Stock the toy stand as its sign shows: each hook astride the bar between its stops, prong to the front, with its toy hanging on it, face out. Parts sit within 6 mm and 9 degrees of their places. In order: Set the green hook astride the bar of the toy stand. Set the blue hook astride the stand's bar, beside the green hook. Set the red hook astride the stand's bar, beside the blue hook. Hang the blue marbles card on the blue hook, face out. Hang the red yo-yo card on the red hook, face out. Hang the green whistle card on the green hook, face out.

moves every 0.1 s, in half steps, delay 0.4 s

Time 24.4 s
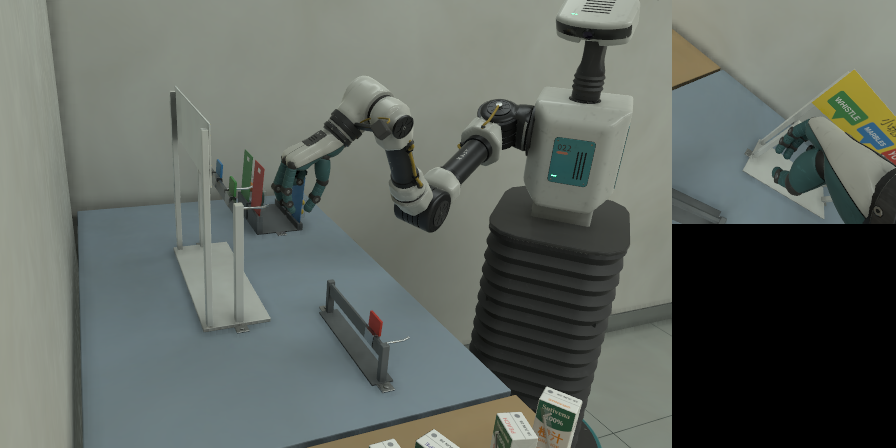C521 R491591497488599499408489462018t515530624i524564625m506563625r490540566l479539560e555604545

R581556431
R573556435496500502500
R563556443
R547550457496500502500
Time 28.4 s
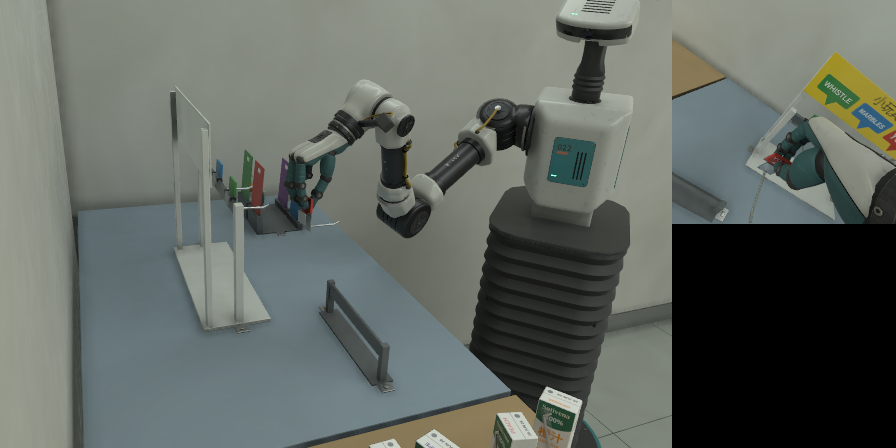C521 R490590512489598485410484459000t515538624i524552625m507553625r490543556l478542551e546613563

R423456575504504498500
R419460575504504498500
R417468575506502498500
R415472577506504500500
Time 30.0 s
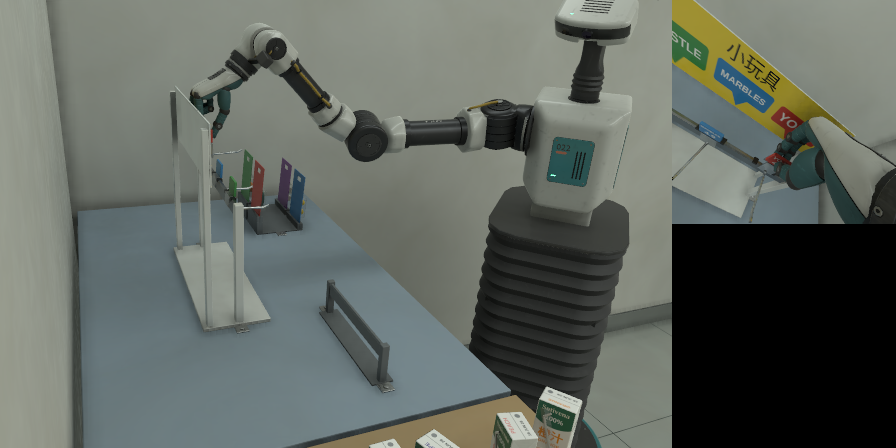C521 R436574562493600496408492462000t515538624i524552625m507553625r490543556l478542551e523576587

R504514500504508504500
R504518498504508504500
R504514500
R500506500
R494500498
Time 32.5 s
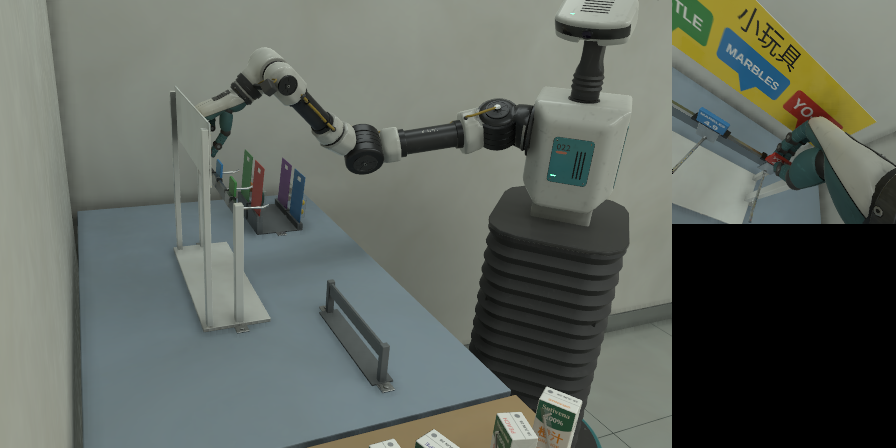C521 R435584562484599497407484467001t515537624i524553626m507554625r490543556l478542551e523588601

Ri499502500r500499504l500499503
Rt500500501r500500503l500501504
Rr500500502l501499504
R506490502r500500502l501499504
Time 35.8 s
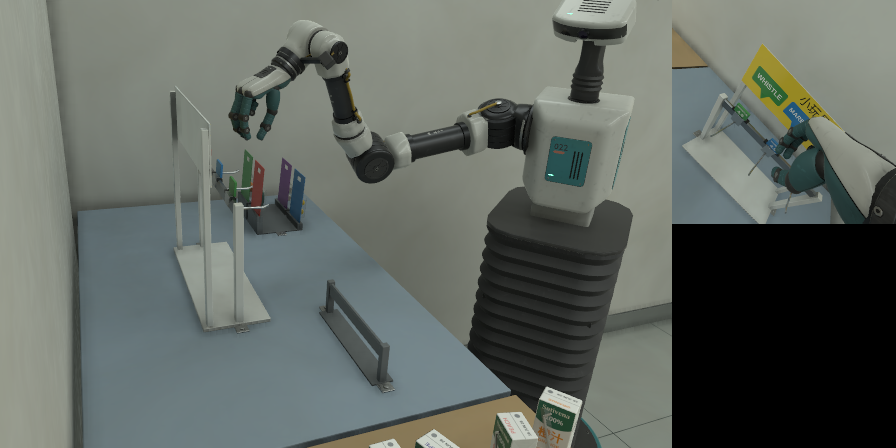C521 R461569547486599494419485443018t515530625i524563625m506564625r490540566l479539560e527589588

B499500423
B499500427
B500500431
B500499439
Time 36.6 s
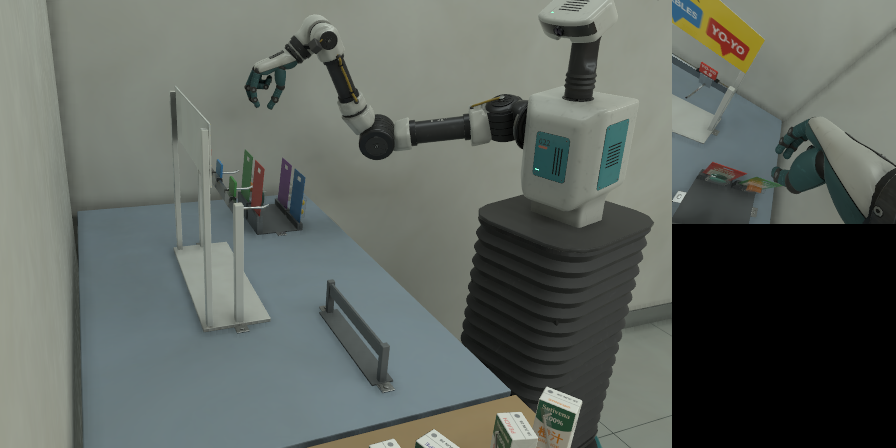C521 R460568630485599500403485482018t515530625i524563625m506564625r490540566l479539560e536589640

hold
hold
hold
hold
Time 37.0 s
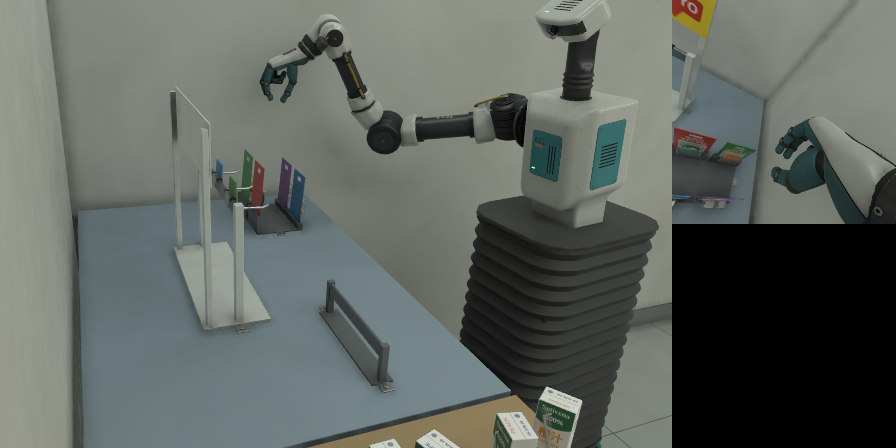C521 R466569653485599502401485494018t515530625i524563625m506564625r490540566l479539560e542589654

hold
hold
hold
hold
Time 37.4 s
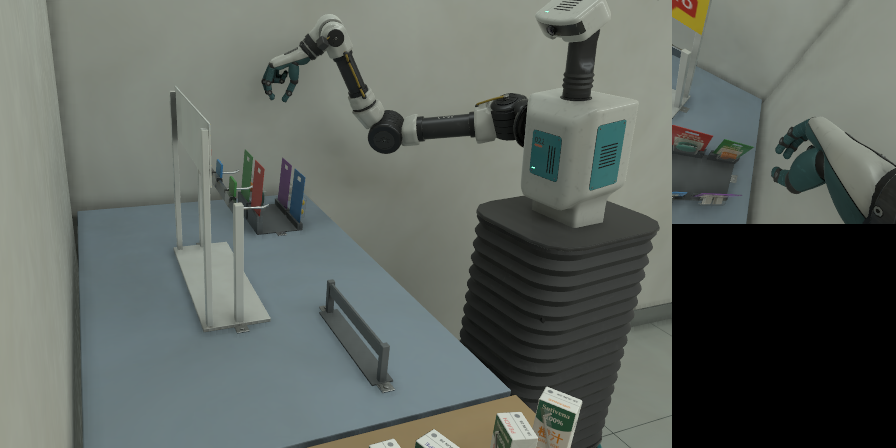C521 R466569654485599502401485495018t515530625i524563625m506564625r490540566l479539560e543589654

R506502494500498500500
R510508490500496500500
R516522482500494500500
R520536472500490500500
R528552460498486500500
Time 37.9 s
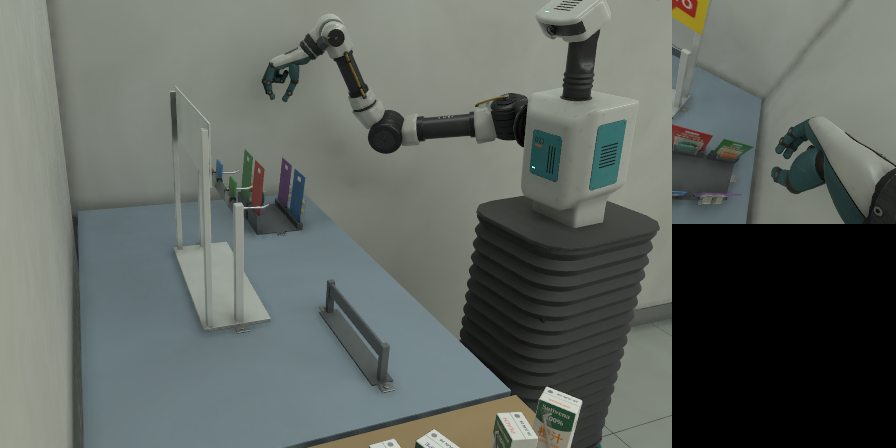C521 R466568655485599502401485495018t515530625i524563625m506564625r490540566l479539560e543589655

R535564452498482500500
R539570448498482500500
R541576446498480500500
R541578446498478500500
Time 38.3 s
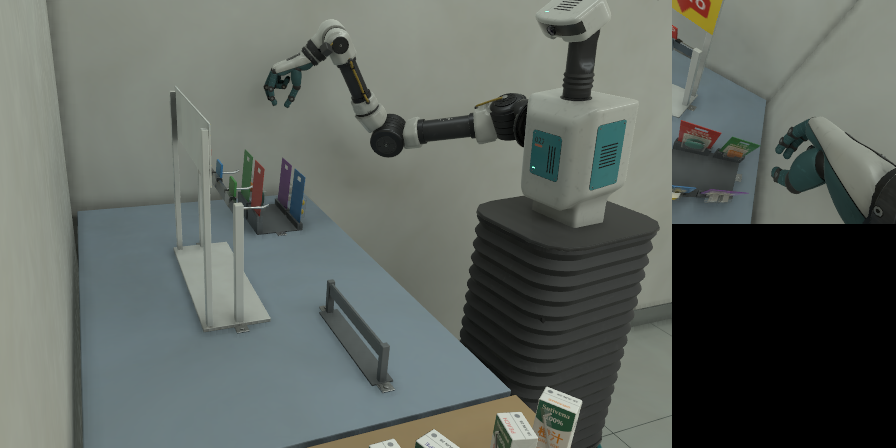C521 R468573651485599502402485491018t515530625i524563625m506564625r490540566l479539560e546593659

R537578448496478500500
R531570456496480500500
R522562466496484500500
R512546478496488500500
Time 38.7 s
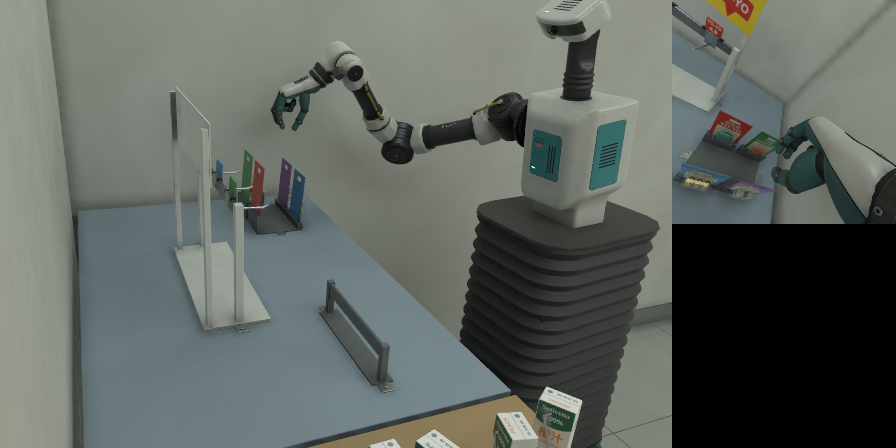C521 R475587641484599499403485479018t515530625i524563625m506564625r490540566l479539560e556601672

R506534486496492500500
R502516494
hold
hold
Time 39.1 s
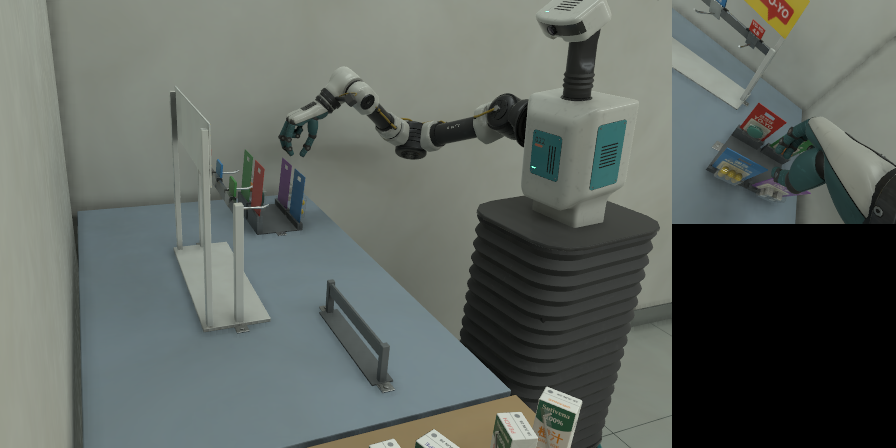C521 R481602633485599496407484466018t515530625i524563625m506564625r490540566l479539560e566601684

hold
R500508498t500506499i500496500m500496500
R498520496502500500500
R498528496t500505500i500495500m500496500
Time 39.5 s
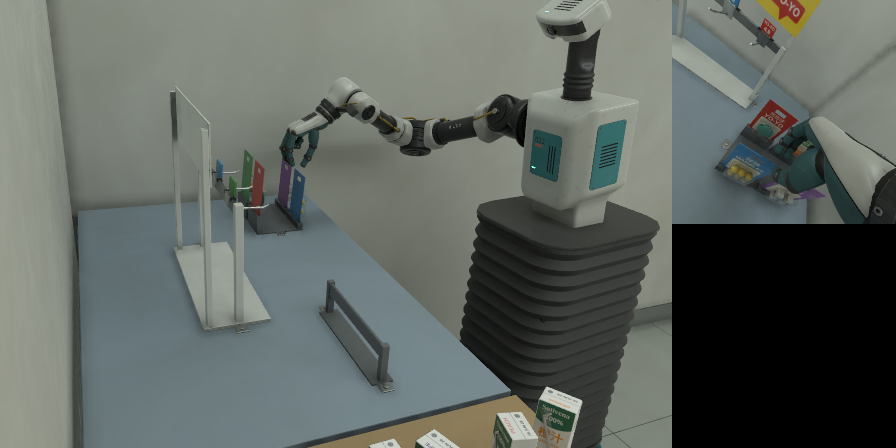C521 R481608631485599493408483463018t515530625i524563625m506564625r490540566l479539560e569600687

R500526496t500503500i500495500m500496500
R502520498t500503500i500495500m500496500
R502512498t500504500i500495500m500496500
Ri500495500m500496500
R502500498t500504500i500496500m500496500
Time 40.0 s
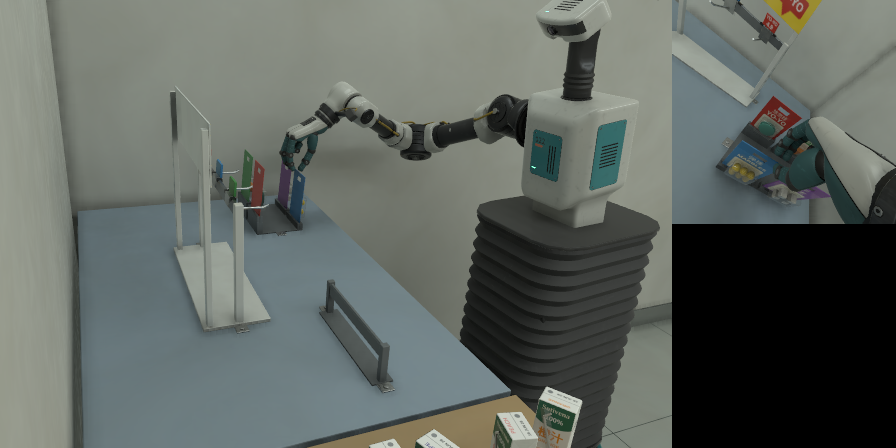C521 R481611631485599494408484463009t515535624i524559625m506560625r490540566l479539560e569603685

Rt499500500i500499500m500498500
R502496498t500506498i499497499m500499499r500500499l500500499
R502492498t501513495i498494497m499496497r500500497l500500497
R502486500t502517493i498492496m499494496l501500497
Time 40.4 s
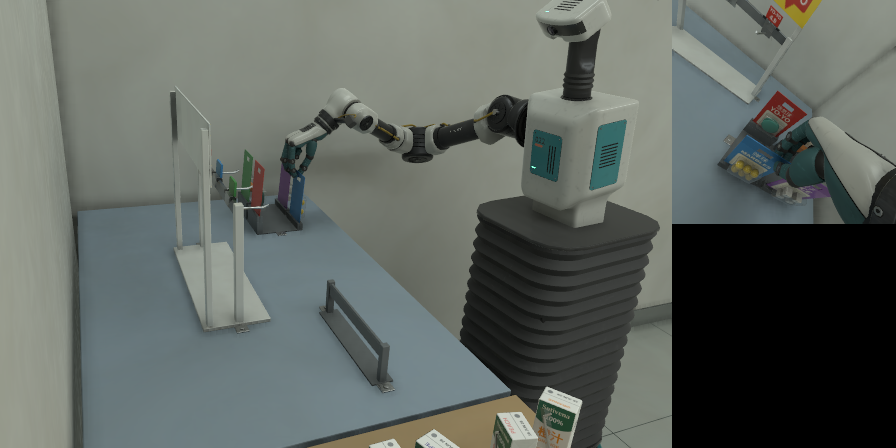C521 R480615631485599494408484463000t515539624i524554626m506555625r490540566l479539560e570605685

R504474500r500500497l501501497
R506458500i498491496m500493497r500500497l501501497
R506440500r500500497
R506430498i497491497r500500497l500500498
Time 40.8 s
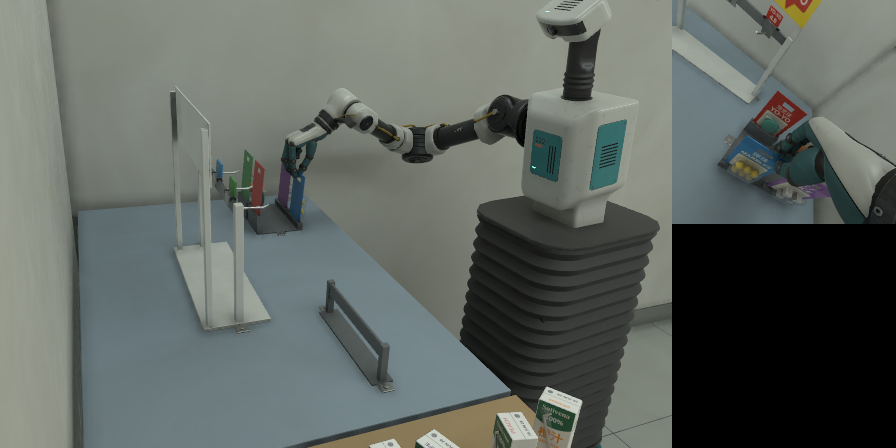C521 R480615631485599494408484463000t515540624i524552626m506553625r490540565l479539558e570605685

R502436480498500502500
R497450456496498502500r500501497l500500498
R491466428496498502500
R487476410496498502500
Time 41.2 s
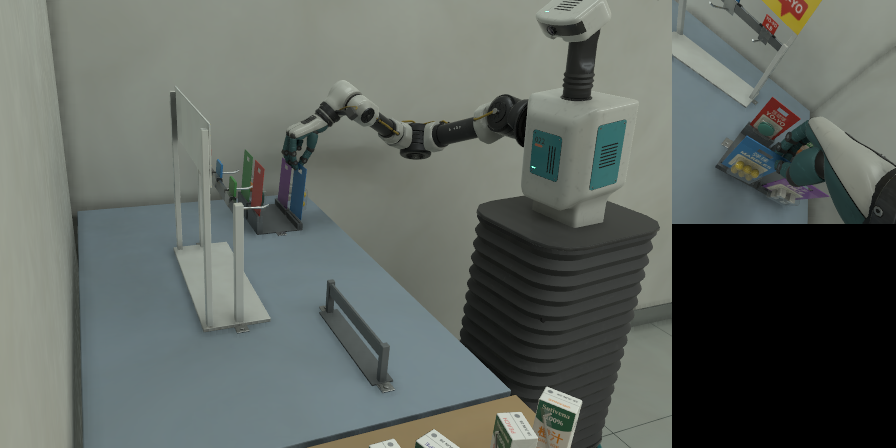C521 R481608631485599494408484463000t515541624i525552625m506553625r491540561l479540555e568602686

R487482396496498502500r499501499l500501499
R487486392
R489488390498500502500
R489490388r500502499l500501499
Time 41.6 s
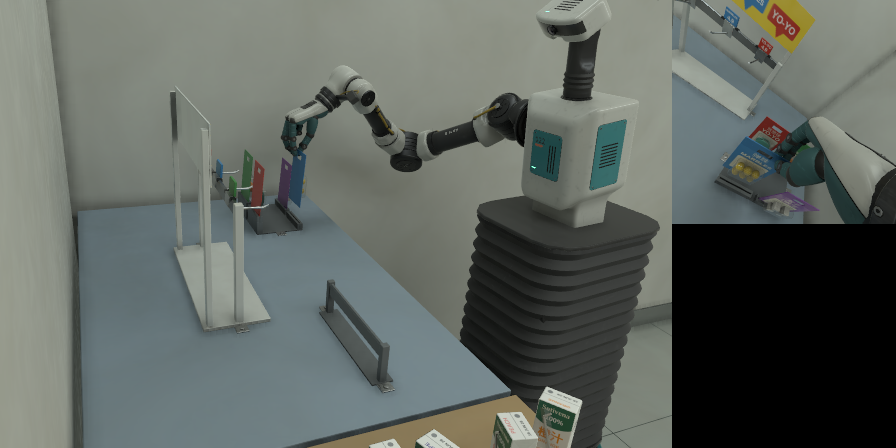C521 R480598624484598492409482463000t515541624i524552626m507553625r491541557l479540552e559610669

R489490386
R487490388
R487490388
R487492390502500502500
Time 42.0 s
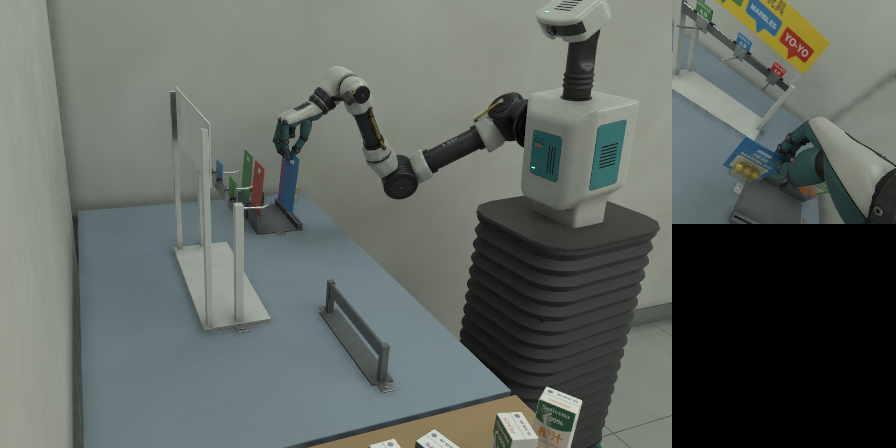C521 R477596603483598489409480463000t515541624i524552626m507553625r490541557l478541552e551616634

R487492388
R485492392504500502500
R481492402
R479494416504502502500
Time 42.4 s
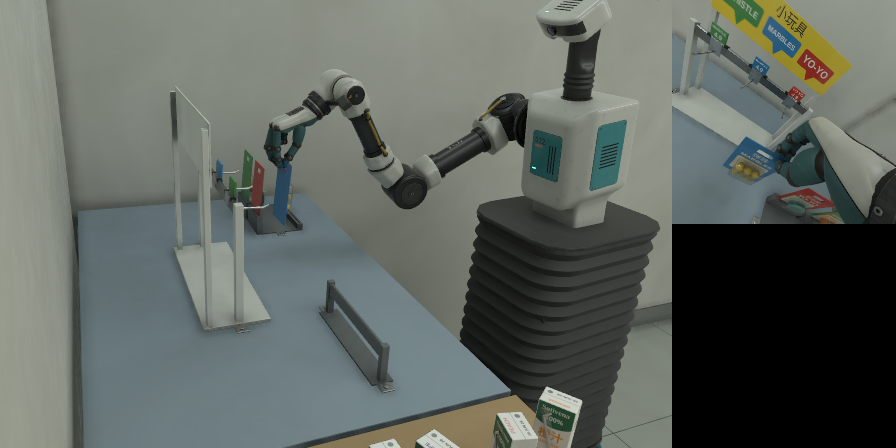C521 R473595581483598489409480463000t515541624i524552626m507553625r490543556l478542551e552613607

R479498440
R483498458
R490498480
R498496492500500502500
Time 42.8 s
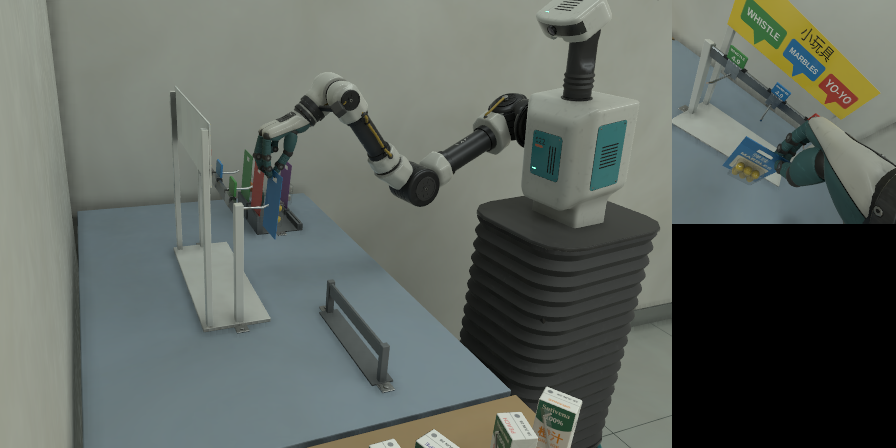C521 R470594559483598491410481462000t515541624i524552626m507553625r490543556l478542551e555604590

R502498500
hold
hold
hold
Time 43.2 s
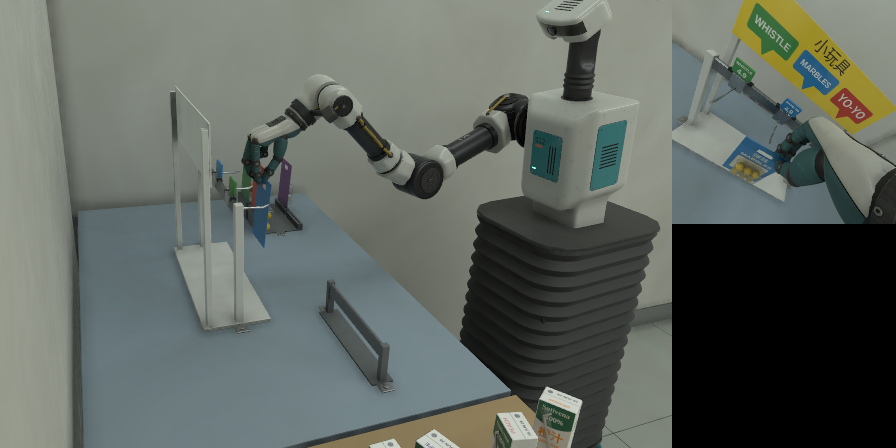C521 R465594550482598493409481463000t515541624i524552626m507553625r490543556l478542551e555598585

hold
hold
hold
R490498498496506500500
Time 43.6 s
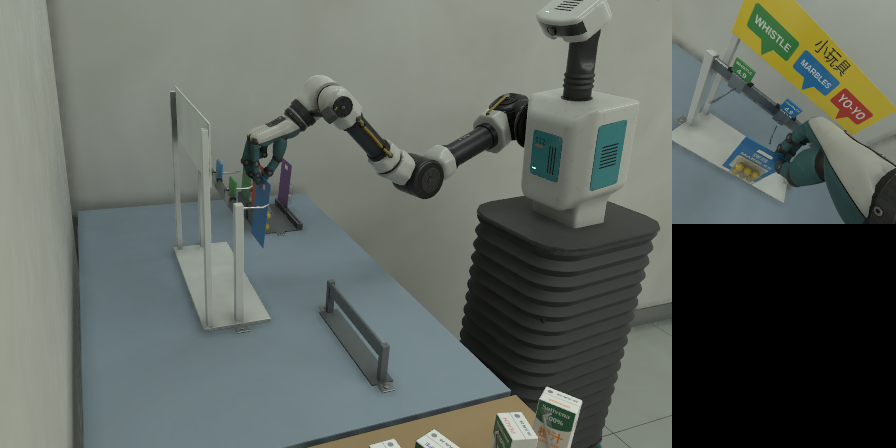C521 R465594550482598493409480463000t515541624i524552626m507553625r490543556l478542551e555599585

R478498494492512500500
R472498490
R472496486
R470498486
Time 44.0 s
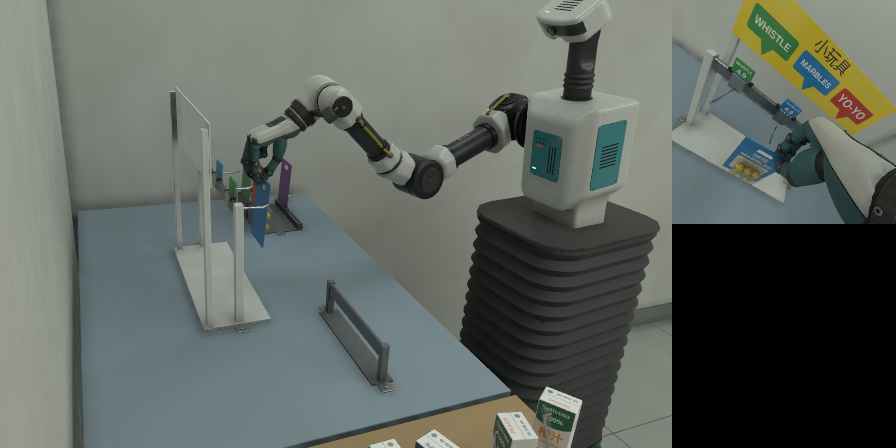C521 R465594550482598493409480463000t515541624i524552626m507553625r490543556l478542551e555599585

R468500484
R468500486
R474498488
R484498492
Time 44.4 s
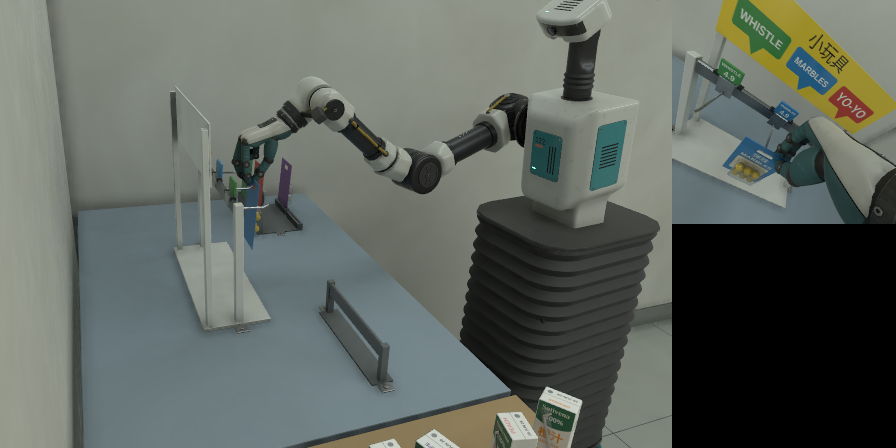C521 R460595549482598490407480468000t515541624i524552626m507553625r490543556l478542551e554595585

hold
R502498498
hold
hold
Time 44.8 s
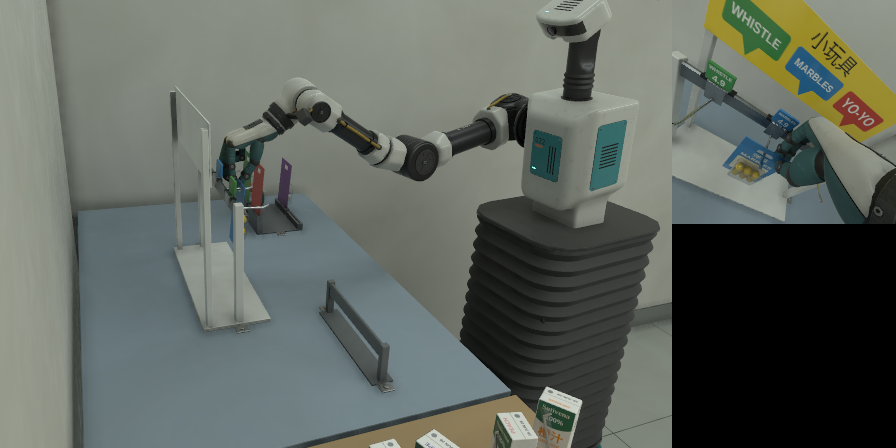C521 R453595546482598490407480468000t515541624i524552626m507553625r490543556l478542551e551587585

hold
Rt502511496i498493497m499495498
Rt501504499i499498499m500498499
Rt500499500i500501500m500501500
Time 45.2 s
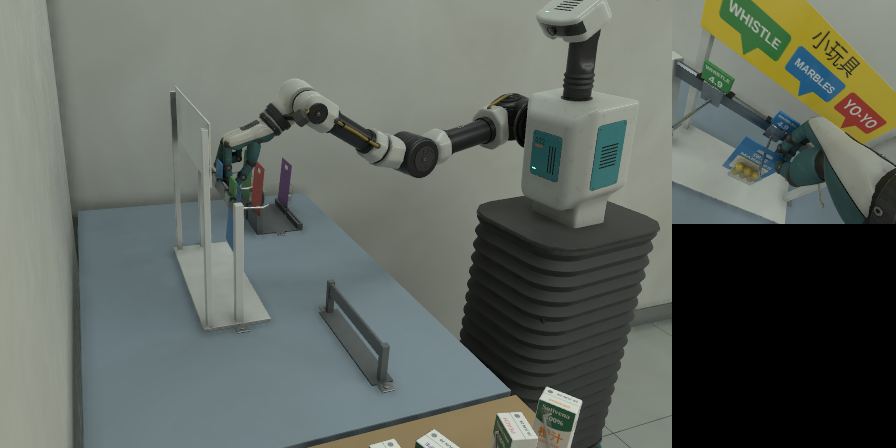C521 R452596545482598490408479468000t515541624i524552626m507553625r490543556l478542551e551586585

Rt500497500i500503500m500503500
Rt500495500i500505500m500505500
R502496500t500490500i500511500m500509500r500498504l500499504
Rt500493500i500509500r500499504l500499503
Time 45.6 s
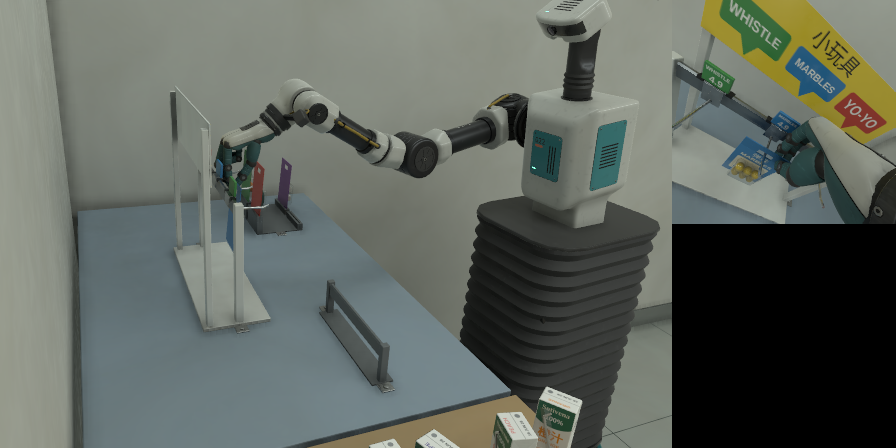C521 R452596545481598490408479468000t515540624i523552625m506553625r490543556l478542551e551586585

Ri500505500m500507501r500498507l501498505
R502496500m500507502r500500504l500500503
Rm500507502r500500503l500500503
Rm500508502r500500502l500500502
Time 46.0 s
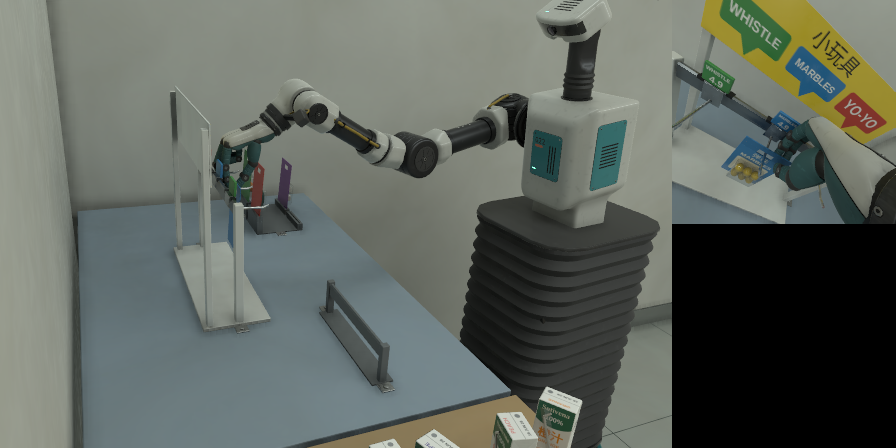C521 R452596545482598490408479468009t515534624i523559626m506558624r490542557l478541552e551586585

Rr500500502
R502494500m500509503l501500501
R504486502498500502500m500509503r500499501l501500501
R508476502498500506500m500509503r500499501
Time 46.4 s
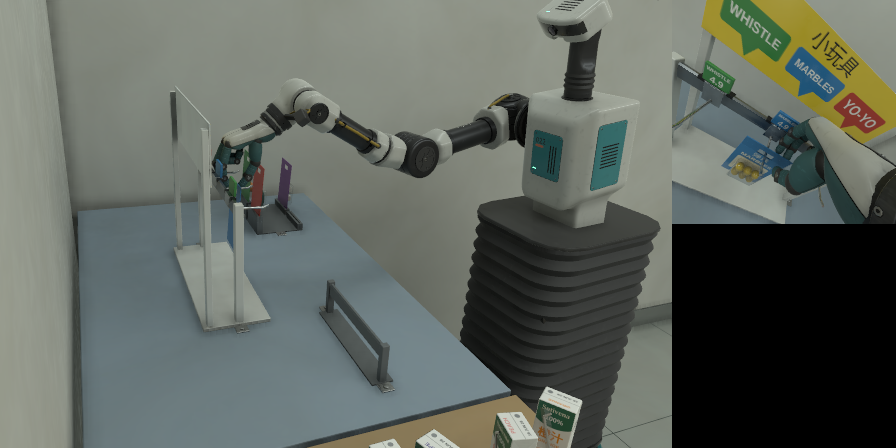C521 R452595545481598490408479468016t515530624i523563625m506560624r490541563l478540557e551586585

R516458506498500508500l500499501
R522444512498500506500
R522446530m500497499
R515462552500498500500m500495498
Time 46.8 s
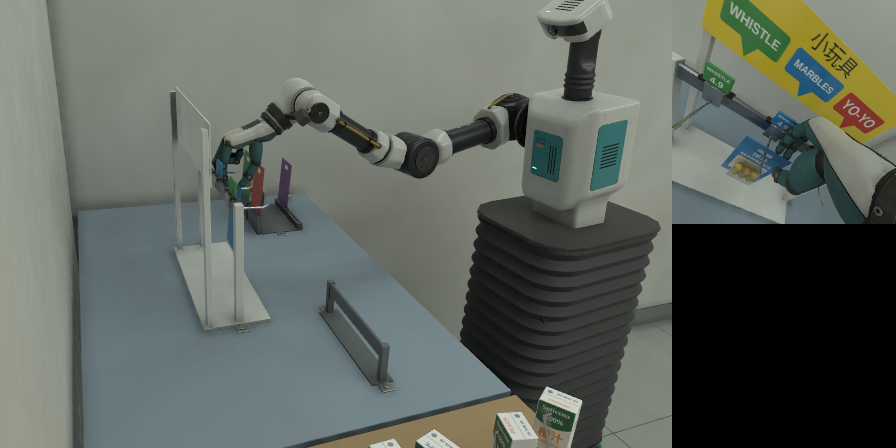C521 R452595546481598490408478468018t515530624i523563625m506563625r490541565l479540558e551586585

R509480580502498498500m500495498
R505494600502498496500
R503504614502498496500
R503510616502498496500
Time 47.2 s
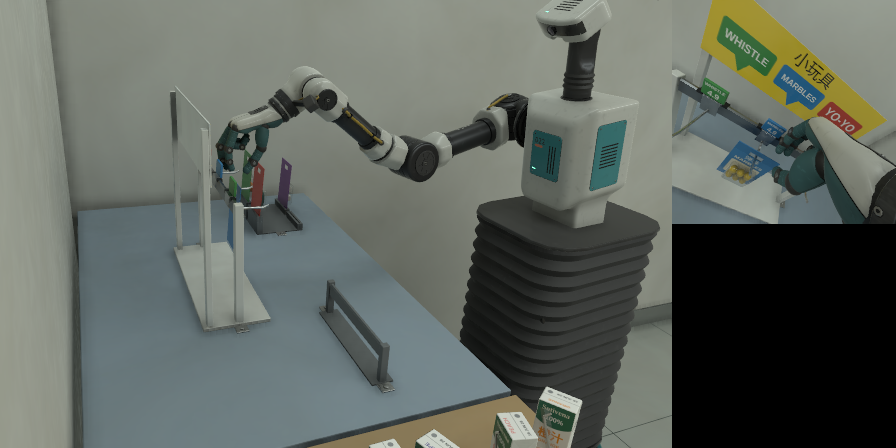C521 R455586548477597488409474469021t515530624i523563625m506569627r490540566l479539559e551588585

R503512616502498496500
R503516616502498496500
R503518616504498496500
R505520616
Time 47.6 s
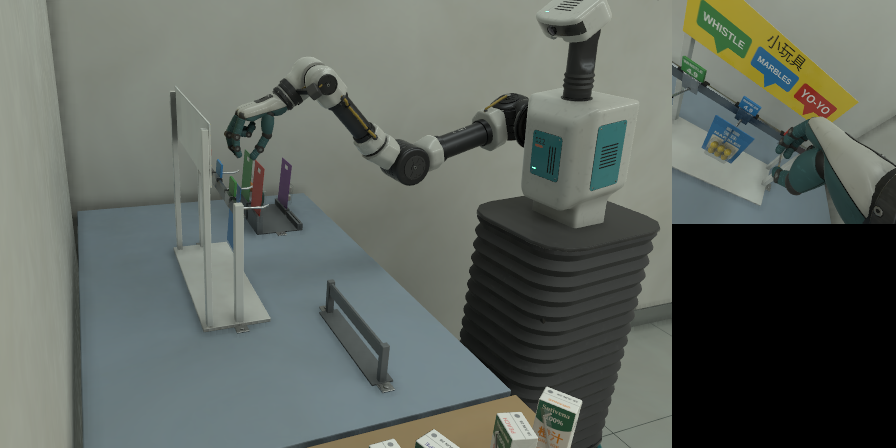C521 R456585567479597489409476467019t515530624i523563625m506564625r490540566l479539559e548594595

R505520614504498498500
R503524612504498498500
R503528600
R501532582502500498500
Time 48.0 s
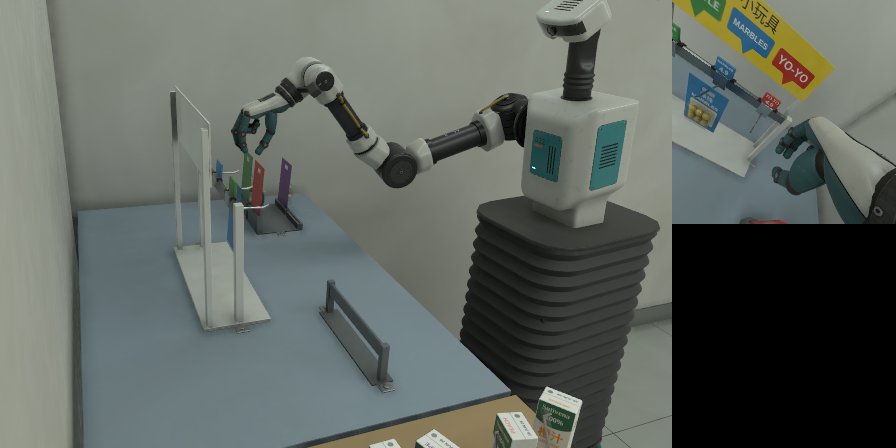C521 R456589590481598490408479466019t515530624i523563625m506564625r490540566l479539559e544601613

R499530556502498498500
R498524534
R500514514
hold
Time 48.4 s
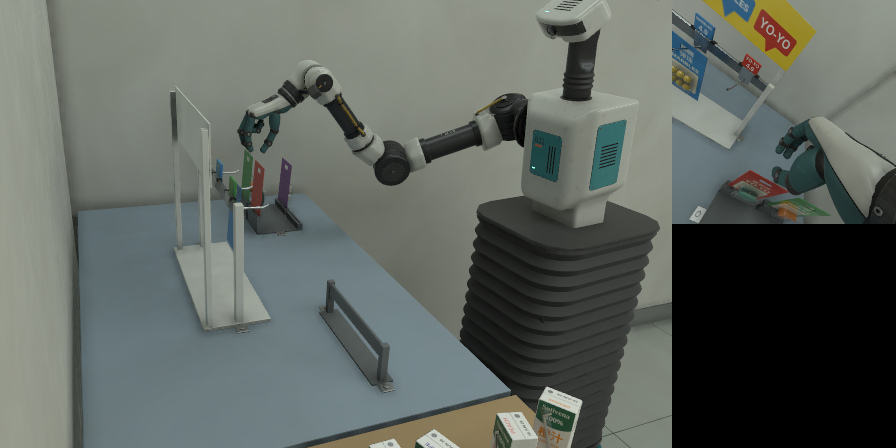C521 R457594612483598492409481464019t515530624i523563625m506564625r490540566l479539559e545605633

hold
hold
R502508498502500498500t500503500i500495500m500495500
R500520498502498496500
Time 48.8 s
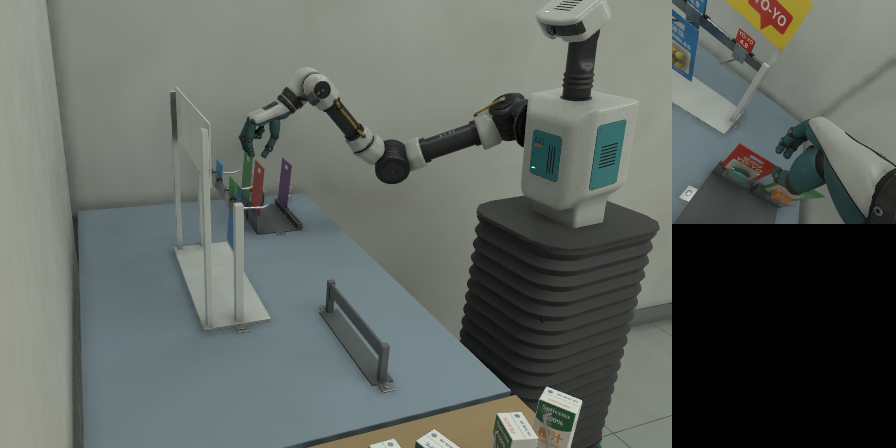C521 R456600621484598493409482463019t515530624i523563625m506564625r490540566l479539559e547607642

R498530496t500503501i500494500m500495500
R498528498t500503501i500494500m500495500
R500522498t500504500i500494500m500495500
R502512500t500506500i500494500m500495500
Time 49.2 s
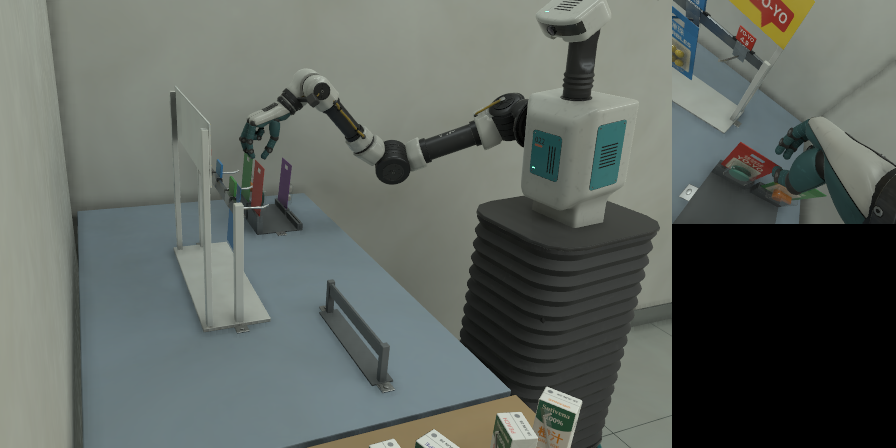C521 R456601621484599494409483463015t515532624i523561626m506562625r490540566l479539559e547607642

R504502498t500506500m500495500
R504498498t500505500i500497499m500496500
Rt500503499i499496499m500499499
Rt501510496i498493497m500497497r500500499l500500499
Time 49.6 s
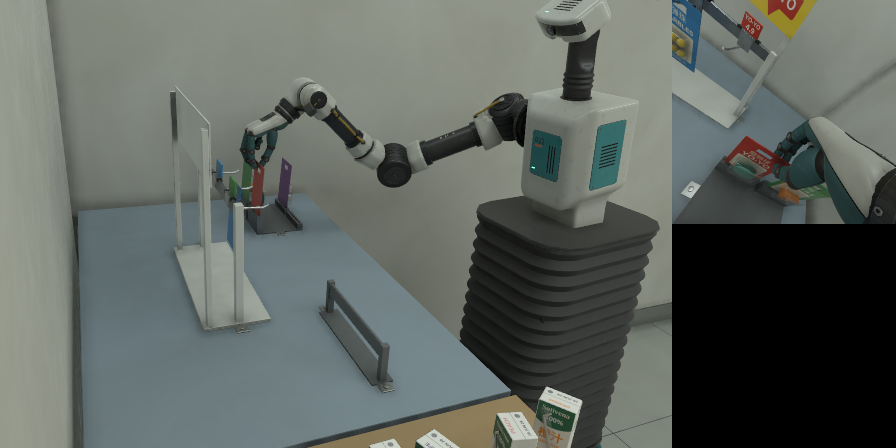C521 R455607621486599494409484462004t515536625i524554626m506555625r490540566l479539559e548609642

R504492500t502516493i498490496m499494496r500500497l501500497
R504486500t502517493i498490496m499493496
R504470500i497490496r500500497l501501497
R506456500r500500497
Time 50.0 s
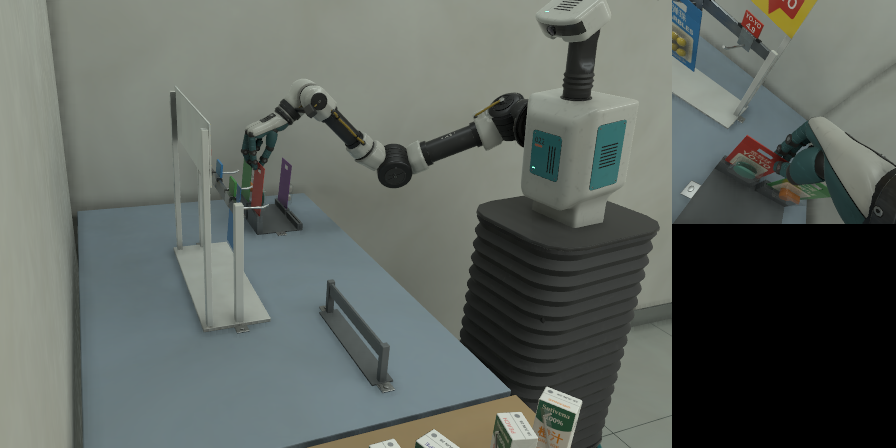C521 R455608620485599494409484462000t515539625i524552626m506553625r490540566l479539559e548610642

R508440500r500500497l500500498
R508432498r500500497l500500498
R508436486
R510454466500500502500r500501497l500501498
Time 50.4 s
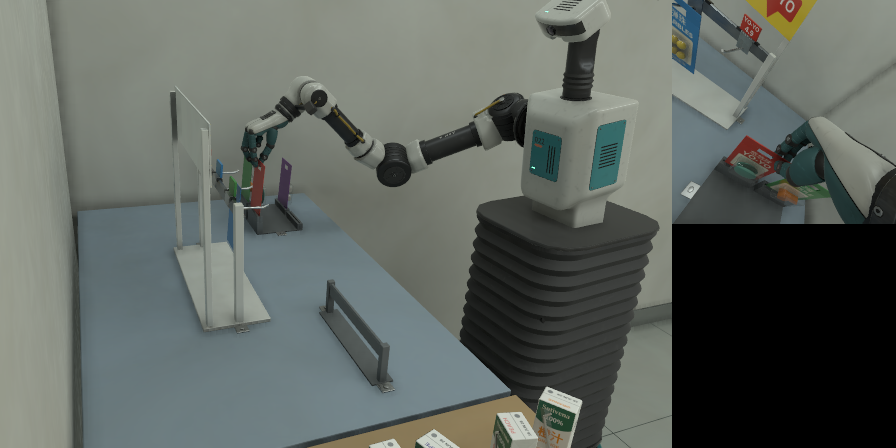C521 R455606620485599494409484462000t515540624i525551626m506552624r490540563l479539556e548609642

R511472440
R511482420
R511492404r499501499l500501499
R511498396
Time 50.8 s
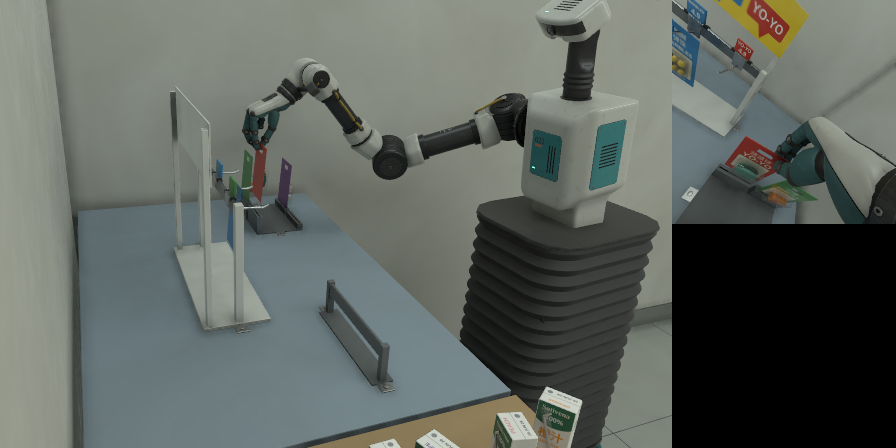C521 R456593619485599494409484462000t515540624i524551626m506552624r490540559l479540553e544603639

R507504394498500502500
R503506394i497489496m500494497r500502499l500501499
R499508408
R493508422500502502500
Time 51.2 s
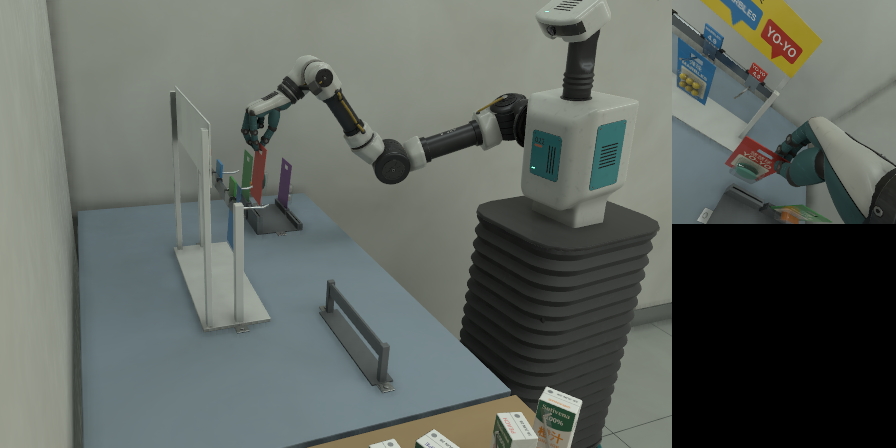C521 R458591603485599494409483462000t515540624i524551626m506552624r490541557l478541552e543602626

R489506446
R486504464
R492500484500500502500
hold
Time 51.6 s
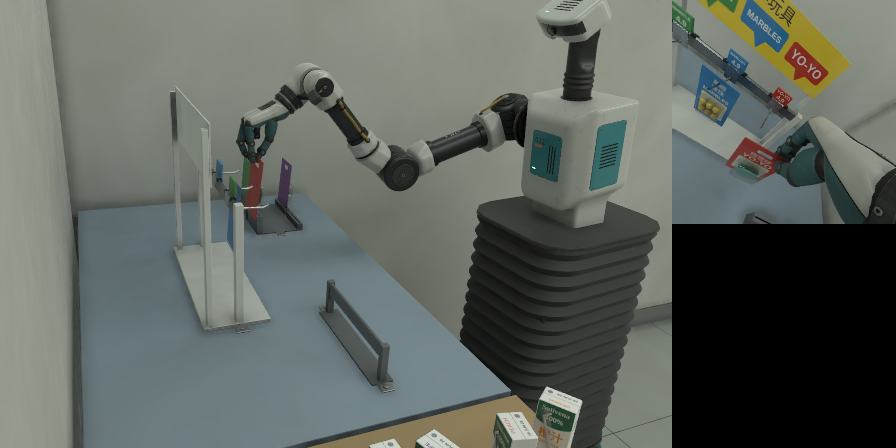C521 R457593583484598493409482463000t515540624i523551626m506552624r490543556l478542551e545601609

hold
hold
R488496494494504498500
R474496490488508496500
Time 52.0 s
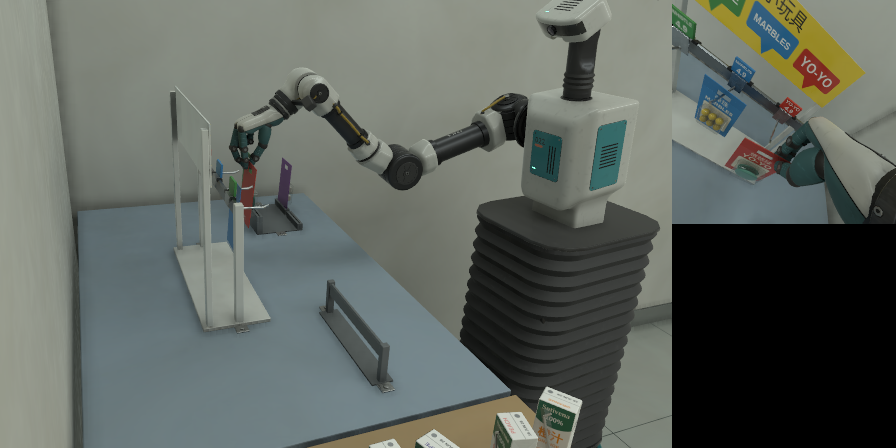C521 R455594577483598493409482463000t515540624i523551626m506552624r490543556l478542551e546599603

R468496488490508496500
R470498488
R470500486
R468500484
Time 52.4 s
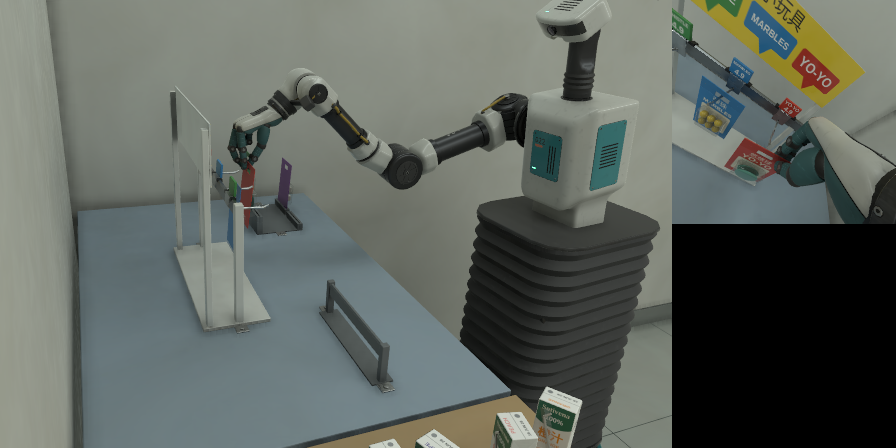C521 R453594576483598491408481465000t515540624i523551626m506552624r490543556l478542551e546598603

R470498484
R474498486
R484498492
R494500496
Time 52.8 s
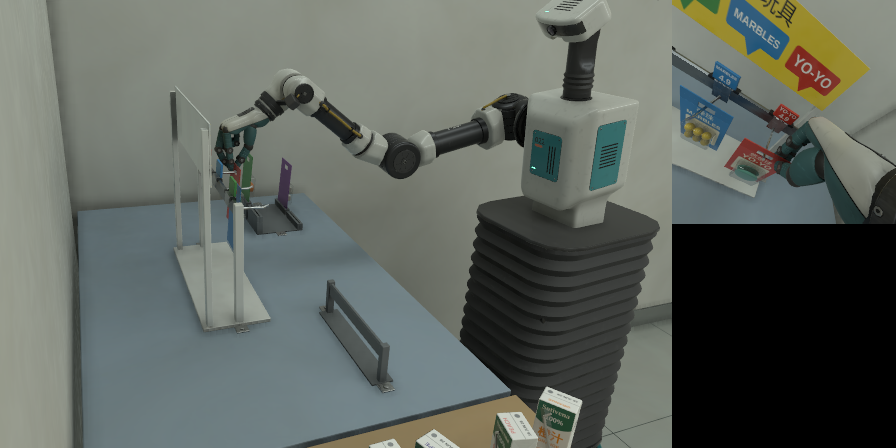C521 R446595574485598488407482468000t515540624i523551626m506552624r490543556l478542551e544591602

hold
hold
hold
hold
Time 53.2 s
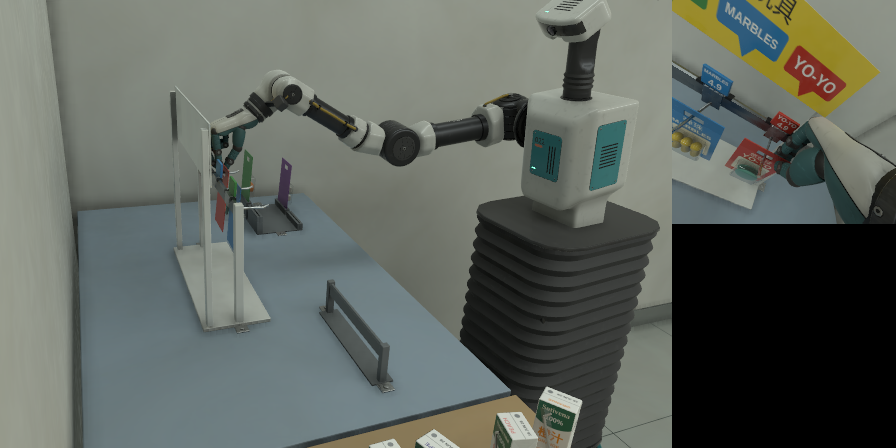C521 R441595572485598488407482468000t515540624i523551626m506552624r490543556l478542551e543583600

hold
hold
R506496500
hold
hold
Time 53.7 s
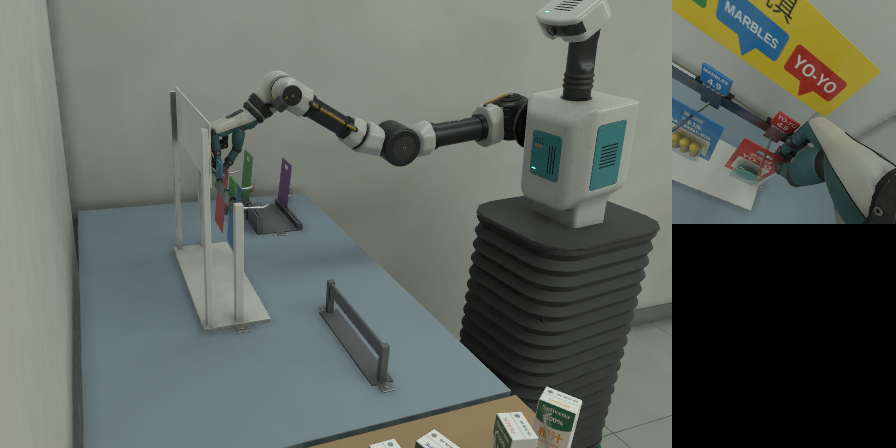C521 R441596572485598488407482468000t515540624i523551626m506552624r490543556l478542551e543583600

R504494498
hold
Rt501513495i499493497m500496498
Rt500504499i500497499m500499500
Rt500499500i500501500m500501500
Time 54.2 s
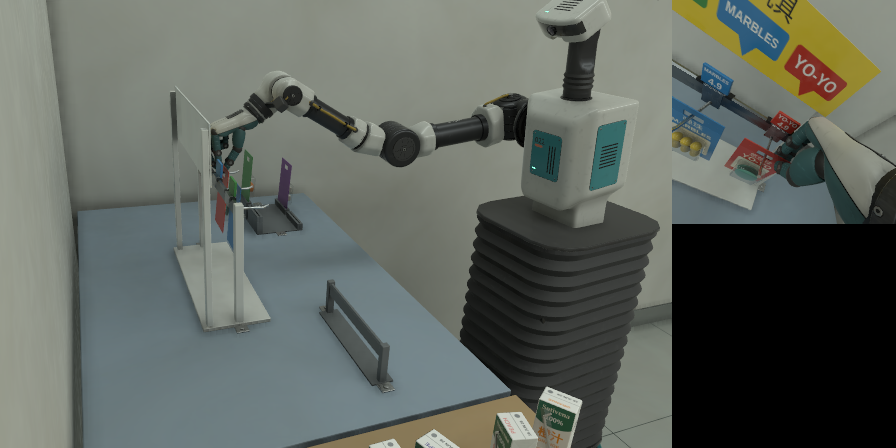C521 R441596572485598488407482468000t515540624i523551626m506552624r490543556l478542551e543584600

Rt500497500i499503500m500503500
Rt500495500i500507501m500505500
Rt500490500i499515500m500510500r500498504l500498503
Rt500493500i500511499r500499503l500499504
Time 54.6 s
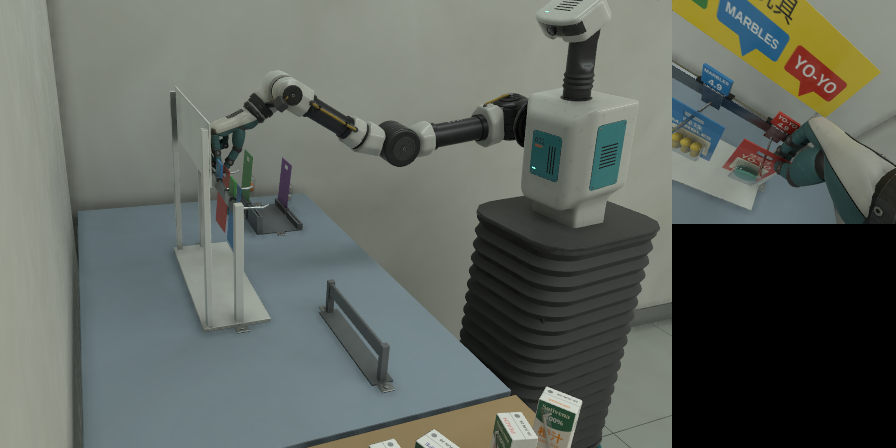C521 R441596571485598488407482468000t515539624i524551626m506553625r490543556l478542551e543583600

Rt500497500i500505499m500510501r500498506l500499504
Rm500510502r500500504
Ri501500500m500511503r500500504l501498504
Rm501512503r500500502
